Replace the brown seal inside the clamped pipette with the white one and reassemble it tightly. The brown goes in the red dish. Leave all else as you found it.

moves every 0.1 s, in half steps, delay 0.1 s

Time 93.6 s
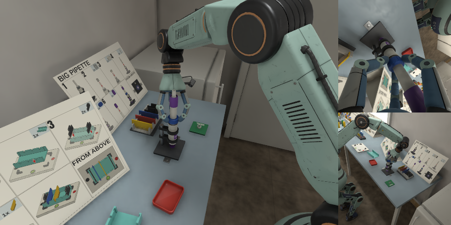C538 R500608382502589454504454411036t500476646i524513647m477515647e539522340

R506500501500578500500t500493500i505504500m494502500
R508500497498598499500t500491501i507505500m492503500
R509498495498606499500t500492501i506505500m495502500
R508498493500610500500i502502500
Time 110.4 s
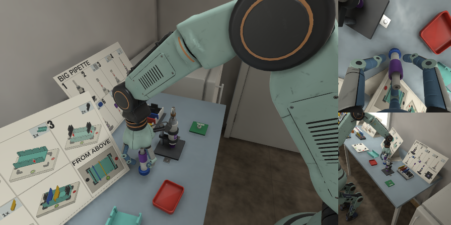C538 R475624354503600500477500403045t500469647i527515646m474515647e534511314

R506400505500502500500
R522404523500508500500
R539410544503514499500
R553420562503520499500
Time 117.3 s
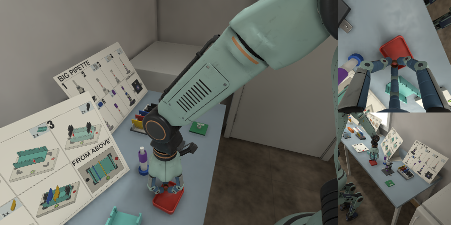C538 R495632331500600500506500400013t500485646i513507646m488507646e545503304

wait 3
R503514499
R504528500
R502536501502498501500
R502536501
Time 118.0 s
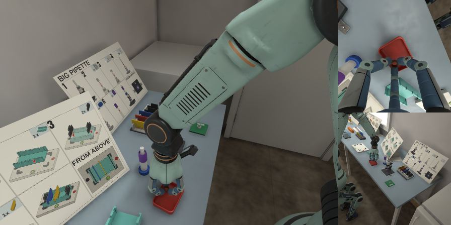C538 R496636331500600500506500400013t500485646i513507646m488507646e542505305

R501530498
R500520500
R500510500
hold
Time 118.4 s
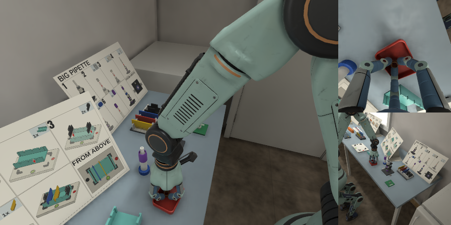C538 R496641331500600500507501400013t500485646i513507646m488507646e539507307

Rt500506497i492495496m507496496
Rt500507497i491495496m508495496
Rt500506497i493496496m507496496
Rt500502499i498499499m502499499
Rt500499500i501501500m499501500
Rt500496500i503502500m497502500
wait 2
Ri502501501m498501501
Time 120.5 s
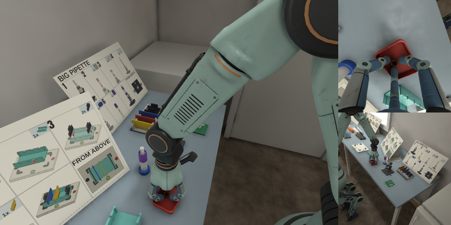C538 R496639331500600501507501400024t500479647i518510647m483509647e541505305

R506444505502502501500t500501499i499499499
R521432521509504509500m500500499
R540426538519508515500t500495499i504502500m496503499
R557430557525514522500t500495500
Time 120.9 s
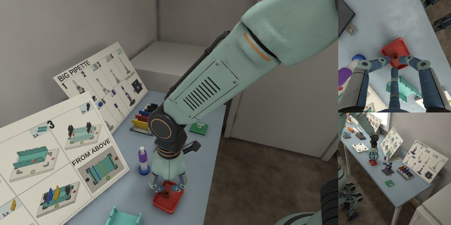C538 R499626334495600505505506400024t500480646i518510646m483510647e556499299

R566440572526520525500
R568454582524522524500
R567464590521524525500
R563474597515528525500
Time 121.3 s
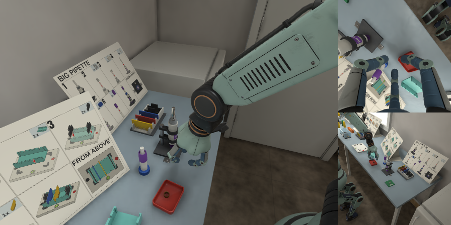C538 R512614351479594525487523403033t500475646i521512646m479513646e570495288

R560482604510530522500
R553492610501532516500
R548502617492534512500
R538514619482538505500
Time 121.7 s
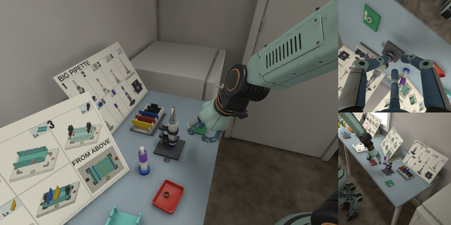C538 R524610374472590534462522410033t500475647i522512647m479513646e564496294

R528524616473540496500
R516540615464542488500
R507554609461542480500
R500566590464536477500
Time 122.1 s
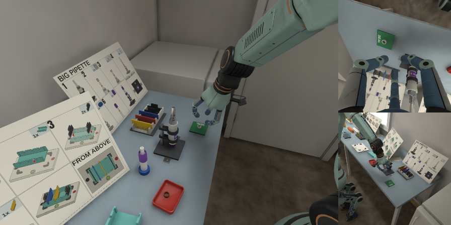C538 R530617398485597519437505423033t500475647i522512647m479513646e554505323

R494570566470528480500
R494560537481518485500
R495544515493508492500
R497524505498502499500
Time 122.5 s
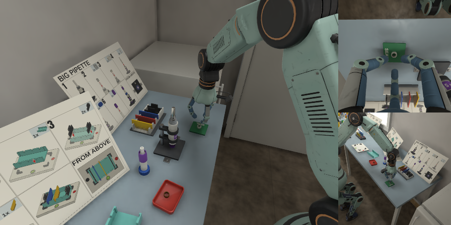C538 R529631410500600500424500435033t500475647i522512647m479513646e548518342

R499506502
hold
hold
hold
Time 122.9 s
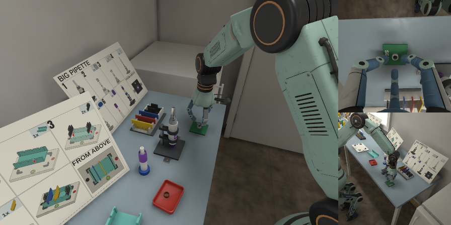C538 R529633411500600500424500435033t500475647i522512647m479513646e548519343

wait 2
R498514499t500502499i497499499m502499499
R496528500t500505498i493496497m506496498
R497534501t500501500i498499500m501499500
R500532500t500503499i496498499m504497499
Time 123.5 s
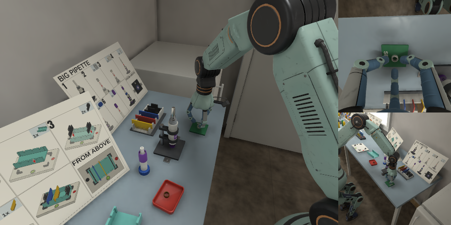C538 R529638411500600500424500435025t500478645i517510645m482511645e547521345

R500524500t500497501i503502501m497501501
R500516500t500499501i502501501m498501501
R500510500
Rt500498501m499501501
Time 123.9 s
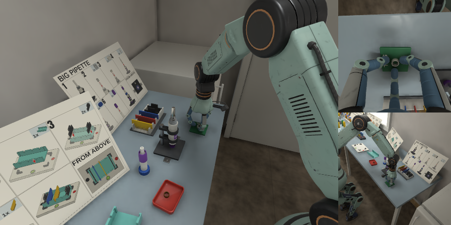C538 R529641411500600500424500435027t500478646i518511646m481511646e547522346

Rt500502500i496498499m504498499
Rt500505498i492495497m508495497
Rt500506498i491495496m509495496
R499504497t500497502i504502502m496502502
Rt500499503i505503503m495503503
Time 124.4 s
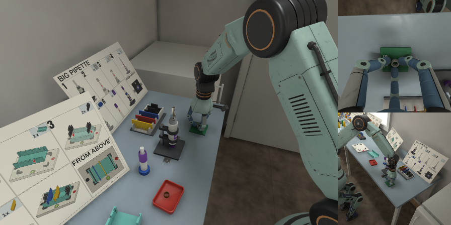C538 R529641411500600500424500435016t500483644i514508644m487507643e547522346

Rt500500503
Rt500502501
R500504500t500503501i502501501
Rt500504500
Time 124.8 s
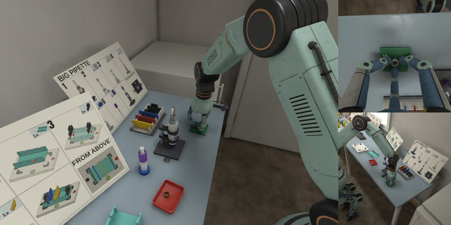C538 R529640411500600500424500435021t500484646i517510646m483510646e547522346

Rt500504500
Rt500505500
Rt500501499i499499499m502499499
Rt500503498i494496498m506497498
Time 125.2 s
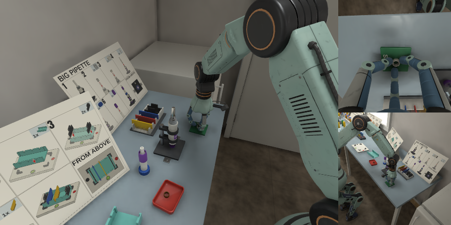C538 R529640411500600501424500435019t500488646i517511646m482510646e547522346

Rt500506496i490494495m510494495
Rt500507497i490494496m510494496
R499498497t500507497m506496497
R499492497
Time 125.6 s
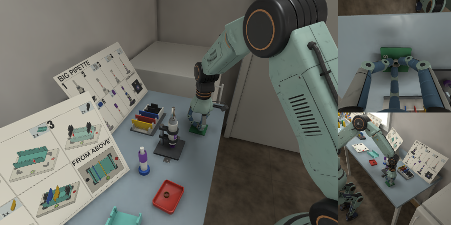C538 R529641411500600500424500435013t500488645i514509645m487507644e547522346

R500484500i493494496
R500480500
R500478500
R500478500
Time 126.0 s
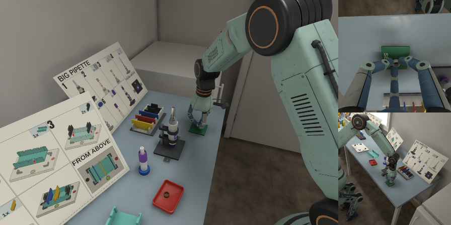C538 R529637411500600500424500435012t500488645i515509645m487507644e547520344

R500486500
hold
hold
R500482500502500501500
R497462497507500503500
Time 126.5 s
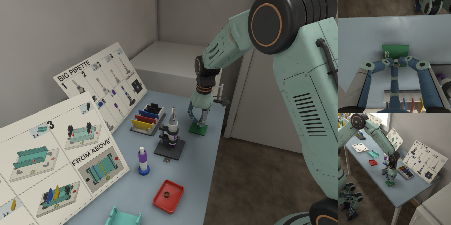C538 R529635411500600500424500435012t500488645i515509645m487507644e548519343

R494440489519496511500
R489424480530494520500
R480408467543490526500i494493496m506497497
R471402458552486530500
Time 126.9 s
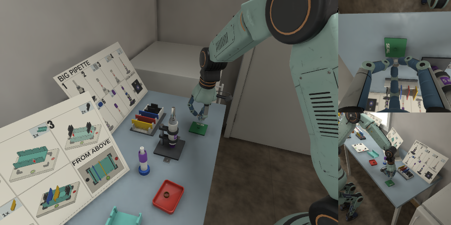C538 R526620408488598518426503433012t500488645i515509645m487507644e553506324

R463406450547486526500
R461412447538486518500
R453420445522484506500
R444426444503484493500
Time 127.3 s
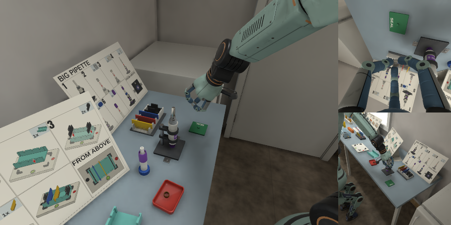C538 R518599398470584545433515428012t500488645i515508645m488507644e561497299

R439438446480484477500
R439450450460486466500
R446472460448490459500
R455492468446492460500
